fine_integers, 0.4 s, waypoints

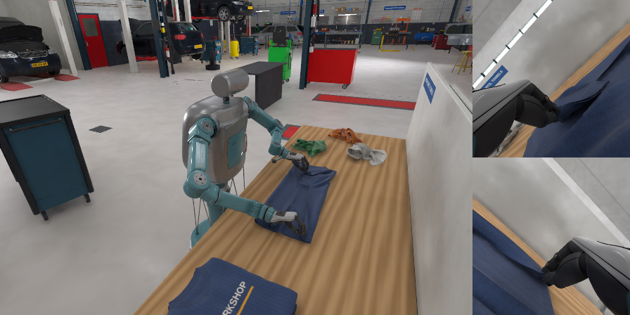R 629 -350 830, 71 0 -71, 71 -1 71, 0, tips 13 37 125, 22 49 125, 6 50 125. L 511 156 840, 58 0 -82, -82 1 -58, 0, tips 12 -44 124, 22 -50 126, 4 -47 123. Base. Camera 792 -1222 1623, -42 79 -45, 89 46 -3
62950,-34965,83027,17694,17533,7259,0,1346,3712,12501,2186,4875,12519,614,4993,12480,51078,15609,83986,-18623,18775,-5932,0,1235,-4377,12387,2236,-5011,12565,398,-4660,12333,0,0,0

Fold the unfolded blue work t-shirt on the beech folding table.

62859,-34984,83176,18644,18635,6027,2663,1557,2505,12427,2112,7169,12628,352,6911,12540,51017,15627,84185,-19443,19559,-4914,2613,1570,-2369,12494,2158,-7138,12648,349,-6565,12550,-17,0,0
